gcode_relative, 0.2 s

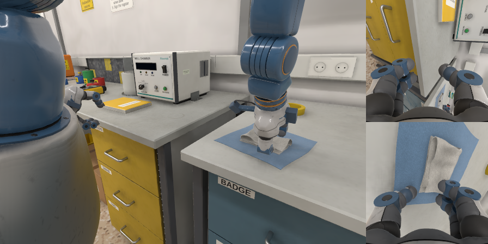R 217 -562 924, 36 -32 -88, 65 -59 48, 34, tips 0 -29 116, 16 28 118, -15 27 117. L 448 -71 947, 58 -58 -57, 40 -41 82, 40, tips 0 32 116, 15 -30 117, -15 -30 117. Camera -198 -318 1135, 93 -7 -35, -9 -100 -4

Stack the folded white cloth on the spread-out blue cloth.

T1 G91 G1 X1.3 Y-1.3 Z3.8 A0.5 B1.0 C-1.0 S29.4
T1 M100 (thumb) 0.0 3.1 -1.0
T1 M100 (index) 0.0 -3.1 -1.0
T1 M100 (middle) 0.0 -2.0 -0.8
T2 G91 G1 X0.0 Y0.0 Z0.0 A0.0 B0.0 C0.0 S39.8
